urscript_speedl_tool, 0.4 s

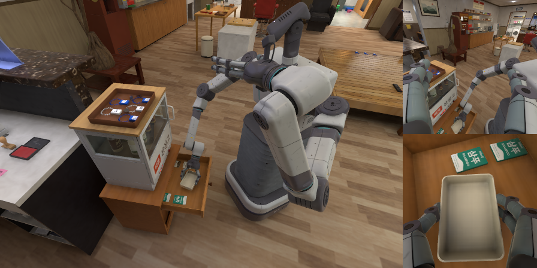R -77 1110 713, -26 75 -60, -92 0 40, 84, tips 0 -53 146, 12 49 146, -12 49 147. L 109 215 536, -37 12 92, 93 2 37, 126, tips 0 75 145, 12 -74 147, -12 -74 147. Camera 1526, 0 69 73, 100 0 0

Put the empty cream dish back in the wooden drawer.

speedl(in_tool([-0.028, 0.001, 0.033, 0.02, 0.00, -0.02]), a=5) # right
rq_move(115) # right
set_thumb([0.000, 0.000, 0.000]) # right
set_index([0.000, 0.000, 0.000]) # right
set_middle([0.000, 0.000, 0.000]) # right
speedl(in_tool([0.000, 0.000, 0.000, 0.00, 0.00, 0.00]), a=5) # left
rq_move(0) # left
set_thumb([0.000, 0.000, 0.000]) # left
set_index([0.000, 0.000, 0.000]) # left
set_middle([0.000, 0.000, 0.000]) # left
